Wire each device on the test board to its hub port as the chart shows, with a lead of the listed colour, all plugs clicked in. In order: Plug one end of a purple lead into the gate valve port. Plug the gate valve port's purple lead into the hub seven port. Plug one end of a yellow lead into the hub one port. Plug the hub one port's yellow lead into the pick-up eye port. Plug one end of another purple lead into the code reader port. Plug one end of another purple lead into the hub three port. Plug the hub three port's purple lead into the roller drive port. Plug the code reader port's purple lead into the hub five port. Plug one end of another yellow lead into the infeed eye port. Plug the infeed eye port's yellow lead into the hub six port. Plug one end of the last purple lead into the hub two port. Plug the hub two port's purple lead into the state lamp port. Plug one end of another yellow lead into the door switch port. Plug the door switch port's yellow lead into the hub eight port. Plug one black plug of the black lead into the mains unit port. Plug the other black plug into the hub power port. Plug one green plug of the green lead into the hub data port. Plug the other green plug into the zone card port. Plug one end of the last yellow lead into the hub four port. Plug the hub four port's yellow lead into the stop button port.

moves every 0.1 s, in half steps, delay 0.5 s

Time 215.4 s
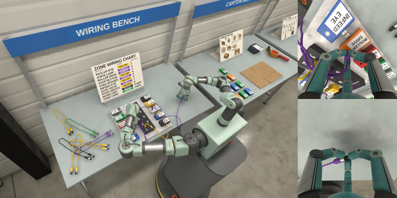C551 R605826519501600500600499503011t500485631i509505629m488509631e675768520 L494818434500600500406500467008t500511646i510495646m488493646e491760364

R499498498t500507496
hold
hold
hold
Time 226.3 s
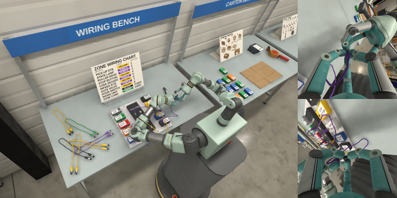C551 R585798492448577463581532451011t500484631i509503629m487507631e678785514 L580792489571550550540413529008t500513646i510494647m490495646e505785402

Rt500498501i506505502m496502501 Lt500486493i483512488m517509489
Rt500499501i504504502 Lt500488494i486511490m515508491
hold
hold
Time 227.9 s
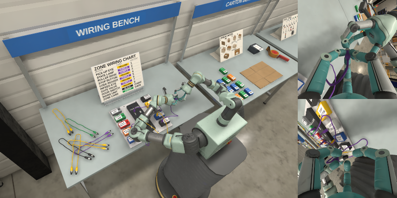C551 R587797494448577463581531451029t500477633i519511632m481511632e680784514 L580791489571550550540413529009t500513646i510494647m490494646e504785402

R536422524547502435500 L381494458408432497500t500486493i482512487m517510489
R538438523540502445500 L381494458409424499500t500484492i480513485m519511487
R529460518526502463500 L382496460410416503500t500483491i479514484m520512486
R520476511515500479500 L383496462416410507500
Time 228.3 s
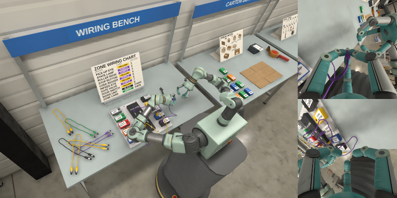C551 R592789497462588473586523455029t500477633i519512632m481511632e677773519 L573790485567556549536418544009t500513646i510494647m490494646e502781399

L383496462420406511500
L383496462426402515500
L380496461432400519500
L382498460438396523500
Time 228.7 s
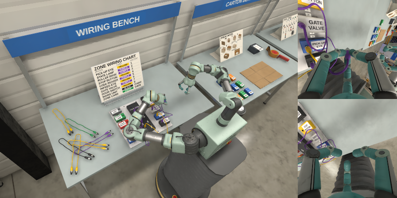C551 R598777502496600497590502457029t500477633i519512632m481511632e665740522 L552790478551578537506454588008t500513646i510494646m490495646e495765395

L382500460447394529500
L387504462454398530500
L397516467463412531500
L415532472473430524500
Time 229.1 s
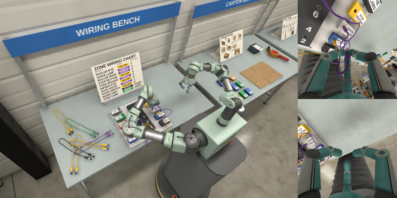C551 R599776503500600500591500458029t500477633i519512632m481511632e664737521 L533790472530593522460491591008t500513646i510494646m490495646e494754394

L440554480484456518500
L459570485491476510500
L476576490
L486572493
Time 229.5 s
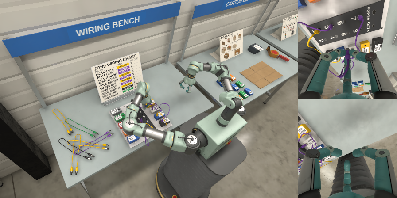C551 R599776503500600500591500458029t500477633i519512632m481511632e664737521 L514791466509599507419503558008t500513646i510494646m490495646e493745394

L494552496
L498534496
hold
hold
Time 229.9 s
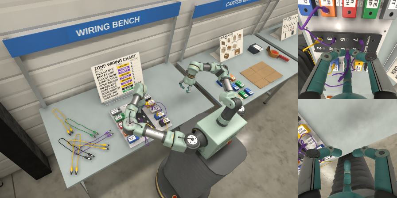C551 R599776503500600500591500458029t500477633i519512632m481511632e664737522 L506799463501600500409501542008t500513646i510494646m490495646e493746394

hold
hold
hold
hold
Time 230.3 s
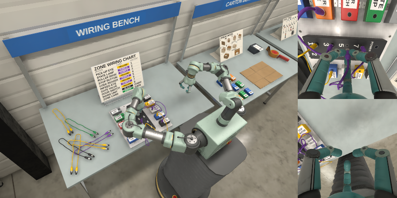C551 R599776503500600500591500458029t500477633i519512632m481511632e664737522 L504808462500600500409500541008t500513646i510494646m490495646e493752393

hold
hold
hold
hold
L504496500
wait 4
Li480515485m520512486
hold
hold
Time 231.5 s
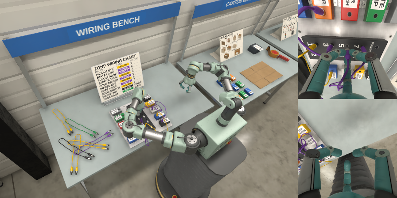C551 R599776503500600500591500458029t500477633i519512632m481511632e664737521 L505808463500600500409500541008t500513646i510494646m490495646e493753393

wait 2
L501500497
L501502497
L503508497503500501500
L503514497
L505520496
L504522494503500501500
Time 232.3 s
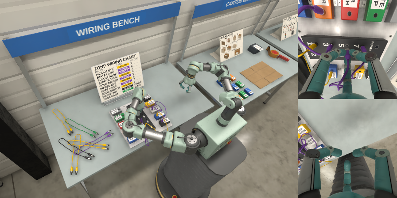C551 R599776503500600500591500458029t500477633i519512632m481511632e664737522 L505808463500600500409500541008t500513646i510494646m490495646e493752393

L503524497
L501522497503500501500
L501522497503500501500
L501522497
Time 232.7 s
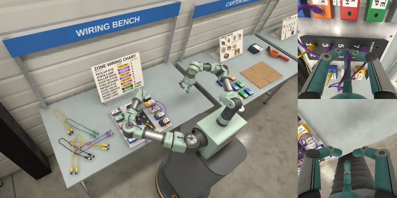C551 R599776503500600500591500458029t500477633i519512632m481511632e664737522 L505811463500600501409499541008t500513646i510494646m490495646e493754392

L502522499
L502522499
L501524497i480514485m519513487
L501522497
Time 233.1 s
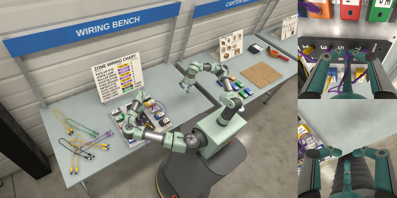C551 R599776503500600500591500458029t500477633i519512632m481511632e664737522 L505814462500600502409499541008t500513646i510494646m490495646e493756391

L501522497
hold
hold
hold
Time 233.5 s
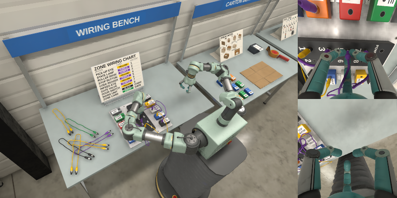C551 R600776502500600500591500458029t500477633i519512632m481511632e664737522 L505817462499600503409498541008t500513646i510495646m490495646e493758391

hold
hold
L501510497
L501504497
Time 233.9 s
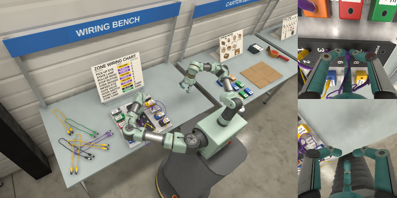C551 R600776502500600500591500458029t500477633i519512632m481511632e664737521 L505818462499600503409498541008t500513646i510495646m490495646e493759391

L501498497
L501494497
L501492497
L501492497
L501492497
L501492497
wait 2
